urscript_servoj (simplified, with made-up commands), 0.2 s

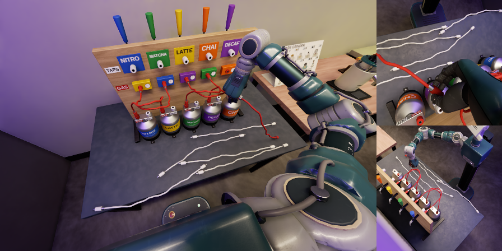R joints 57 66 -43 102 85 -107 -94, 474 -358 314, 32 -42 -85, -48 70 -53, 12, tips 15 34 124, 24 61 126, 7 60 125, -10 43 56, -22 42 51. Torso joints 730. Base. Head -16 56. Camera 121 -25 719, 54 -15 -83, -28 -96 0
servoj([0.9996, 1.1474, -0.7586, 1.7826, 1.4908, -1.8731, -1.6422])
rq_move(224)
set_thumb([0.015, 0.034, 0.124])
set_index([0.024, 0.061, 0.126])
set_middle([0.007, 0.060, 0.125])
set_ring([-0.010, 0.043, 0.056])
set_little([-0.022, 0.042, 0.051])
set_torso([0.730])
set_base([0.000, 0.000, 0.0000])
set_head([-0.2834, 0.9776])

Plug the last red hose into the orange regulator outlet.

servoj([1.0453, 1.1076, -0.7687, 1.6515, 1.3859, -1.8669, -1.6221])
rq_move(255)
set_thumb([0.018, 0.059, 0.114])
set_index([0.021, 0.048, 0.121])
set_middle([0.006, 0.048, 0.119])
set_little([-0.021, 0.041, 0.051])
set_base([0.000, 0.000, -0.0001])
